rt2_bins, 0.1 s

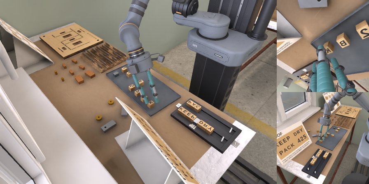R 503 21 857, 3 47 -88, -7 -88 -48, 42. Base. Camera 948 442 1474, -48 -55 -69, -74 68 -3

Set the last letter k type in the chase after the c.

0 130 128 121 127 127 126 172 128 128 128
